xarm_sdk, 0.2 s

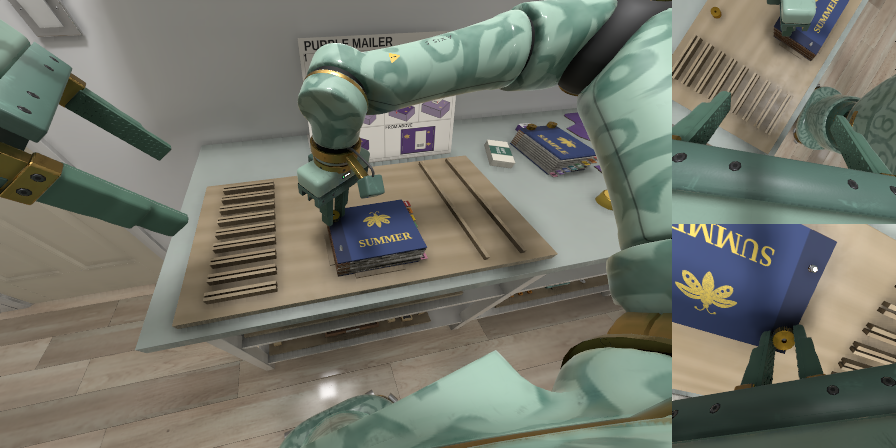R 464 -123 86, 1 3 -100, -41 91 2, 22. L 415 68 266, 8 -46 -88, -99 -17 0, 110. Base. Head -21 51. Camera 203 -28 402, 58 -22 -78, -36 -93 0
right.set_servo_cartesian([463.7, -123.1, 86.1, 178.9, 1.1, -155.9])
right.set_gripper_position(167)
left.set_servo_cartesian([415.5, 67.5, 266.5, -179.9, -27.8, -80.2])
left.set_gripper_position(850)
base.move(0.0, 0.0, 0.0)
head.move(-21.0, 51.2)

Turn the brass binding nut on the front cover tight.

right.set_servo_cartesian([463.7, -121.9, 86.5, 178.7, 0.9, -165.7])
right.set_gripper_position(0)
left.set_servo_cartesian([415.3, 68.1, 266.5, -179.9, -27.8, -80.2])
base.move(-0.1, 0.1, 0.0)
